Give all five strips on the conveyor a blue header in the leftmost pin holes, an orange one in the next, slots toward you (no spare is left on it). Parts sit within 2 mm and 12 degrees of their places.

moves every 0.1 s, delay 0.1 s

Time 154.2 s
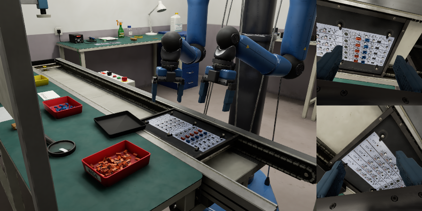C521 R509591492492599493598509518094e546556565 L549583458484598487566500425094e627556493

hold
hold
hold
hold
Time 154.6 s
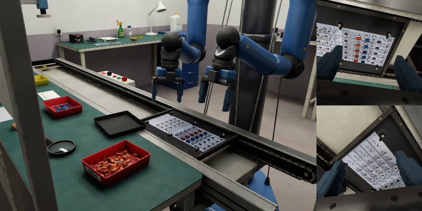C521 R509591492492599493598509518094e546556565 L549584458484598487566500425094e627556493

hold
hold
hold
hold
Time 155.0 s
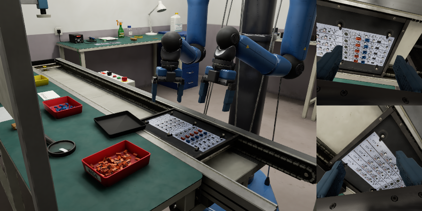C521 R509591492492599493598509518094e546556565 L549584458484598487566500425094e627556493

done
